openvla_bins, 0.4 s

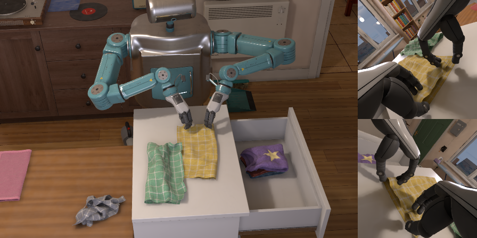R 28 18 2082, 16 80 58, 45 47 -76, 27, tips 15 26 125, 21 67 126, 4 68 125. L 132 15 2081, -12 81 58, 37 -51 78, 27, tips 15 -26 124, 21 -68 125, 4 -68 125. Base. Camera 1600, -2 -76 -65

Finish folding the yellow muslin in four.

128 136 135 128 128 128 72 128 128 128 128 128 128 128 128 128 128 136 135 128 128 128 71 128 128 128 128 128 128 128 128 128 128 128 128
